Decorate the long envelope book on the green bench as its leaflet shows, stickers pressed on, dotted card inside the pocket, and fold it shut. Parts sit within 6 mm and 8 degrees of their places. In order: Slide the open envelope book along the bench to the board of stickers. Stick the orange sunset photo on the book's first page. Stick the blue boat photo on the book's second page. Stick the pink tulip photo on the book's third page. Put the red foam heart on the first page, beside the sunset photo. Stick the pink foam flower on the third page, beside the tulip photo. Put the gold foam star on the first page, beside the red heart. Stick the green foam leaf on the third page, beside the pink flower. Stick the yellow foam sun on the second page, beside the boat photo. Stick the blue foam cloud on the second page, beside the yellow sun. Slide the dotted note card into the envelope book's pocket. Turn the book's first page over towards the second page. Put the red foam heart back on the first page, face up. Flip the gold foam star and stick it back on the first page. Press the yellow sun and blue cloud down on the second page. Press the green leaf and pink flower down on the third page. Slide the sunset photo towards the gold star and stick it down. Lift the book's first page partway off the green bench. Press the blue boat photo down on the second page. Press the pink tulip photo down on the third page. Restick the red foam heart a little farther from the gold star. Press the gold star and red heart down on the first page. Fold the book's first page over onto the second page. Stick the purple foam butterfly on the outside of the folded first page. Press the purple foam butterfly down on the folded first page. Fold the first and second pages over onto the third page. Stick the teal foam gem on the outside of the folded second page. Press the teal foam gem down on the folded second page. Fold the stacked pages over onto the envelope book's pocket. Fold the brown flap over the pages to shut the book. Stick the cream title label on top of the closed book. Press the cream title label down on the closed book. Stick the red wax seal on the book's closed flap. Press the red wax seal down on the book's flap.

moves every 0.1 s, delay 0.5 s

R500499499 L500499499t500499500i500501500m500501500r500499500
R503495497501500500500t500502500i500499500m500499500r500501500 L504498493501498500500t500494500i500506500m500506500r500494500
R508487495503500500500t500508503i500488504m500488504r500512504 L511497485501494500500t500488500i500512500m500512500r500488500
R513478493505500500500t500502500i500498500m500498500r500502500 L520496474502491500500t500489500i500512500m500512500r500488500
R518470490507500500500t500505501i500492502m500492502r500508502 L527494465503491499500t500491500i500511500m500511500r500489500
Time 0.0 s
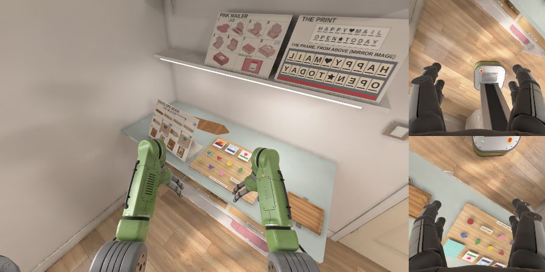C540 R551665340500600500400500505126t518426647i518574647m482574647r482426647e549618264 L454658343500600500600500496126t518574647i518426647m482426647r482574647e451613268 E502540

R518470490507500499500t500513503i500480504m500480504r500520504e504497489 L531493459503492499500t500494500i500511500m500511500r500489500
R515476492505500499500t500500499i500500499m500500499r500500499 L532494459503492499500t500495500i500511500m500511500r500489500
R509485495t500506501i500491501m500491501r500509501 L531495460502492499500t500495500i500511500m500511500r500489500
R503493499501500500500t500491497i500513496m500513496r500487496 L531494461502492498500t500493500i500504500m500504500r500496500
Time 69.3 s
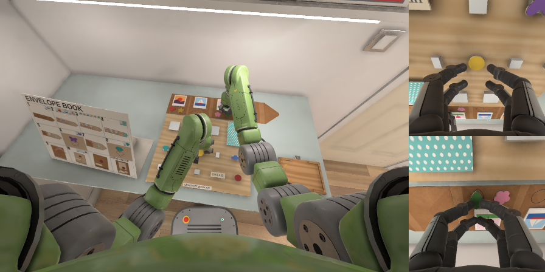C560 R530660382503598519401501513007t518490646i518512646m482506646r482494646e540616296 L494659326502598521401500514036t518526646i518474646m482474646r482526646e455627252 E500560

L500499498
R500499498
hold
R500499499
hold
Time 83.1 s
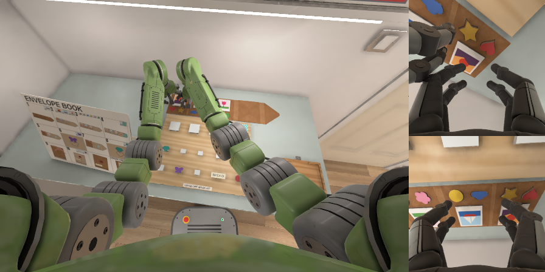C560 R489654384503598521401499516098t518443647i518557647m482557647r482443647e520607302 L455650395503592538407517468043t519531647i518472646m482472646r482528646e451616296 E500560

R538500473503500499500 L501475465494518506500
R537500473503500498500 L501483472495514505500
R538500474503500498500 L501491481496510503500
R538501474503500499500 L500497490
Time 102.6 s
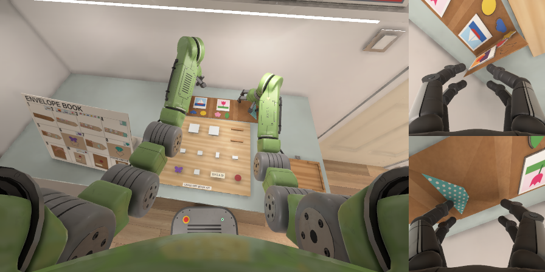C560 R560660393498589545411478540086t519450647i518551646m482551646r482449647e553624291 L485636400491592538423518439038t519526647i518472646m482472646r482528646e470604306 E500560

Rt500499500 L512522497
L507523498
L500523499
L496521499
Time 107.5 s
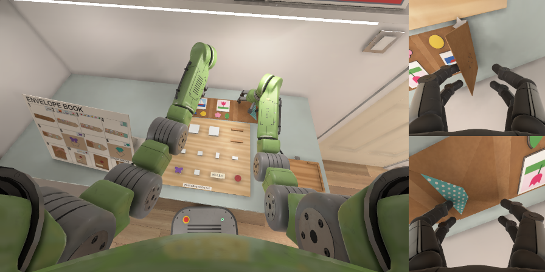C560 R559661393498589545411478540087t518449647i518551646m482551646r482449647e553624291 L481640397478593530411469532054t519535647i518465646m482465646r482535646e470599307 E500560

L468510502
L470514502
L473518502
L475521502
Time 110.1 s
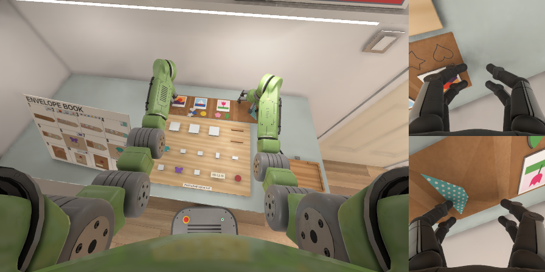C560 R560661393498589545411478540087t519449646i518551646m482551646r482449647e553624291 L447658401480593530410471531033t519525646i518475646m482475646r482525646e454608306 E500560

Rt501499500 L536499492496489485500
L535499493497489486500
L528503493498491488500
L520507494498494491500
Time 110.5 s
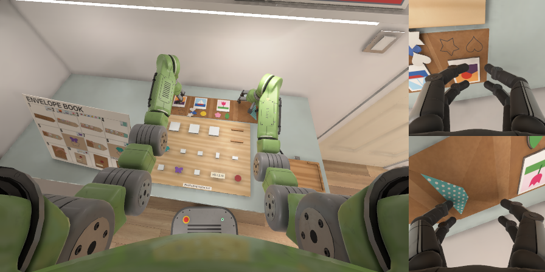C560 R560661393498589545411478540087t518449647i518551646m482551646r482449647e553624291 L460657398492597524402488518026t519521646i518478646m482478646r482522646e456606307 E500560

Rt500499499 L511511496499497495500
L504512499
L500509499
Rt501499500
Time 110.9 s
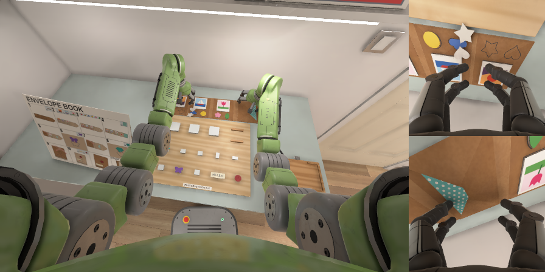C560 R560661393498589545411478540087t518449647i518551646m482551646r482449647e553624291 L477658395511598519401511499029t519522647i518477647m482477647r482523647e459607307 E500560

hold
Rt501499501
hold
L500501499501499501500
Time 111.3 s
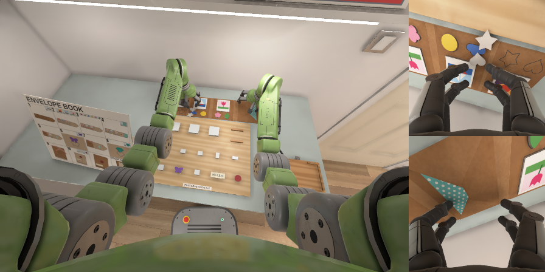C560 R560661393498589545411478540087t518449646i518551646m482551646r482449647e553624291 L481662394516597518402517495029t519522647i518477647m482477647r482523647e459609306 E500560

L501502499503499502500
L501503499504499503500
L501503499503499503500
hold
hold
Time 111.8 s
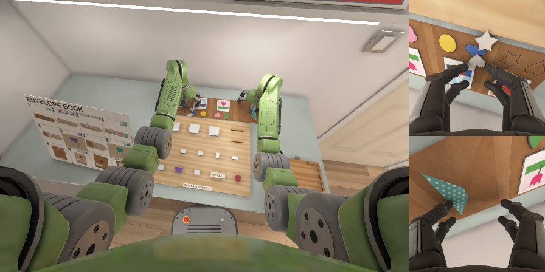C560 R560661393498589545411478540087t519449647i518551646m482551646r482449647e553624291 L481663394515597519402517495029t519522647i518477647m482477647r482523647e459609306 E500560

hold
L500500499500500501500t500494500i500505500m500505500r500495500
L501500498499499502500
L501500498499499502500t500494500i500505500m500505500r500495500
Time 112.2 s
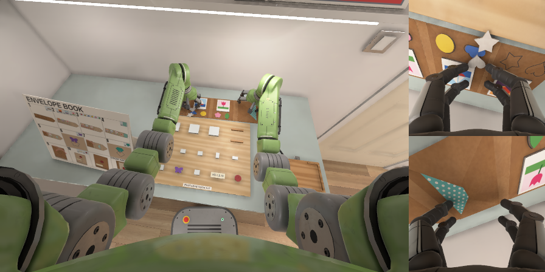C560 R560661393498589545411478540087t519449647i518551646m482551646r482449647e553624291 L481664394512597523401514494029t519522647i518477647m482477647r482523647e460611304 E500560

Lt500499499i500505500m500505500r500495500
Rt500499500 Li500506500m500505500r500495500
Li500507499m500505500r500495500
Li500507499m500505500r500495500
Lt500497499i500506498m500503499r500498499
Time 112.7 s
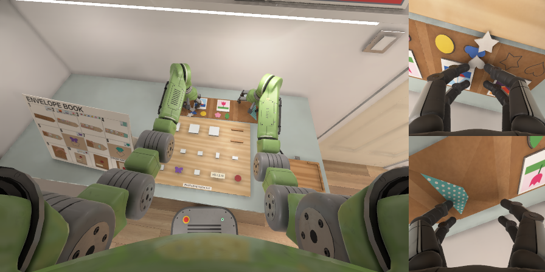C560 R560661393498589545411478540087t519449647i518551646m482551646r482449647e553624291 L482664393510597522401512493024t519519647i518479647m482480647r482520647e461611304 E500560

Lt500494498i500510496m500506497r500494497
Lt500492498i500513495m500508496r500492496
hold
Lr500496499
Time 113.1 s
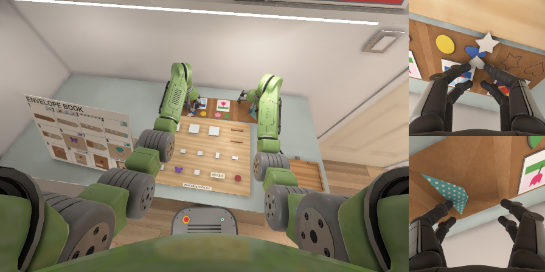C560 R559661393498589545411478540087t518449647i518551646m482551646r482449647e553624291 L482664393509597522401511493022t519519647i518481648m482486647r482514647e461611304 E500560

L499499499m500502499r500498499
hold
L499498500
L499496500
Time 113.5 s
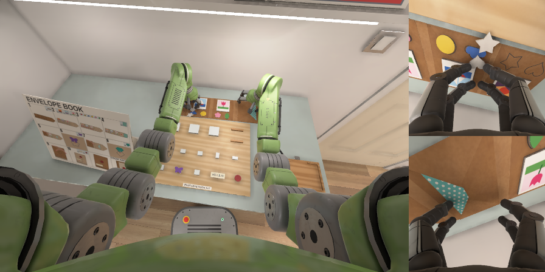C560 R559661393498589545411478540087t518449647i518551646m482551646r482449647e553624291 L482664393509597522401511493017t519517646i518483647m482493644r482507644e461611304 E500560

Rt501499501 L497490501
L495486503500497501500
L494488504500491504500
L493494504501486506500
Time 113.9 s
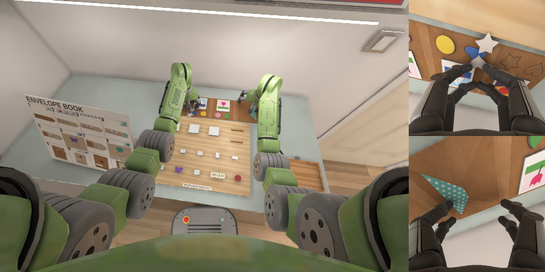C560 R559661393498589545411478540087t518449646i518551646m482551646r482449647e553624291 L481664393509597522401511493017t519517647i518484647m482493644r482507644e461611304 E500560

L492497504501483507500
Rt501499500 L492497505501482508500
L491498506501482508500
L490498506501483508500
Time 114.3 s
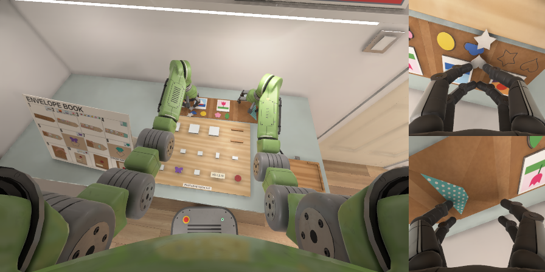C560 R560661393498589545411478540087t518449647i518551646m482551646r482449647e553624291 L480660394507597522401510490017t519517647i518484647m482493644r482507644e461609305 E500560

L491498505501483508500
Rt500499499 L492499504502484507500
L493504504501488505500
L494508503500493503500
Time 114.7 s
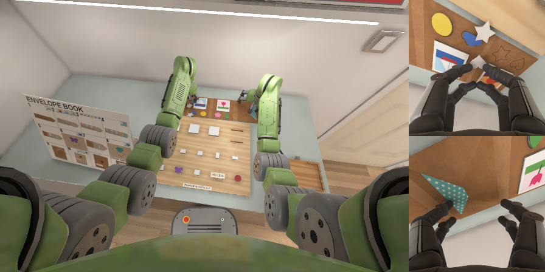C560 R560661393498589545411478540087t519449647i518551646m482551646r482449647e553624291 L477659396494597523405501469017t519517647i518484647m482493644r482507644e464607307 E500560

L496506501
hold
L499500498501500500500
Rt500499501
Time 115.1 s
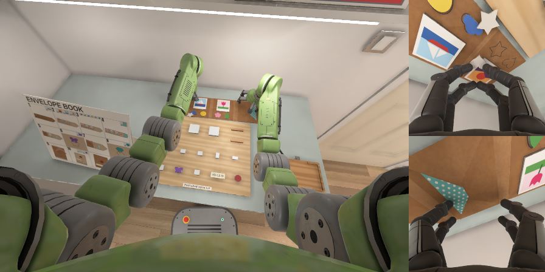C560 R560661393498589545411478540087t519449646i518551646m482551646r482449647e553624291 L472659399476595521418491444017t519517647i518485647m482493644r482507644e467601312 E500560

hold
hold
L500503500
L500506501
